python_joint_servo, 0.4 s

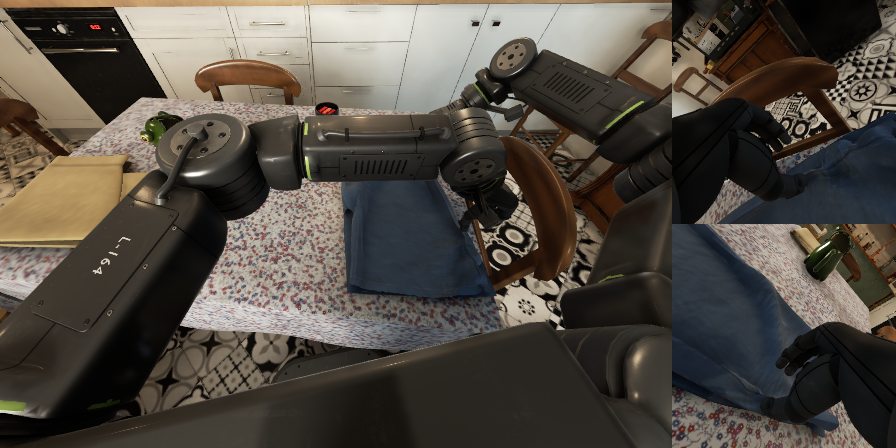R joints 97 63 -95 76 129 -78 -71, 531 -333 31, 0 3 -100, 16 99 3, 34, tips 13 16 104, 18 62 105, 4 62 105, -11 63 102, -23 64 92. L joints 95 -20 -88 81 86 -52 14, 308 -321 34, 0 -4 -100, 0 100 -4, 35, tips 13 -16 104, 17 -63 105, 3 -63 105, -10 -63 102, -23 -65 92. Torso joints 515. Base. Head -11 54. Camera 125 -17 375, 57 -11 -82, -20 -98 0
right.servo_j([1.698, 1.098, -1.657, 1.324, 2.251, -1.364, -1.236])
right.gripper.move(0.034)
right.move_thumb(0.013, 0.016, 0.104)
right.move_index(0.018, 0.062, 0.105)
right.move_middle(0.004, 0.062, 0.105)
right.move_ring(-0.011, 0.063, 0.102)
right.move_little(-0.023, 0.064, 0.092)
left.servo_j([1.662, -0.356, -1.537, 1.410, 1.495, -0.914, 0.245])
left.gripper.move(0.035)
left.move_thumb(0.013, -0.016, 0.104)
left.move_index(0.017, -0.063, 0.105)
left.move_middle(0.003, -0.063, 0.105)
left.move_ring(-0.010, -0.063, 0.102)
left.move_little(-0.023, -0.065, 0.092)
torso.move(0.515)
base.move(0.000, 0.000, 0.000)
head.move(-0.199, 0.950)

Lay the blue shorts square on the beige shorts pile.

right.servo_j([1.809, 1.172, -1.672, 1.481, 2.186, -1.252, -0.927])
right.move_index(0.018, 0.063, 0.105)
right.move_little(-0.023, 0.065, 0.091)
left.servo_j([1.780, -0.209, -1.517, 1.628, 1.348, -0.971, 0.668])
left.gripper.move(0.034)
left.move_middle(0.004, -0.063, 0.105)
left.move_ring(-0.010, -0.062, 0.102)
torso.move(0.516)
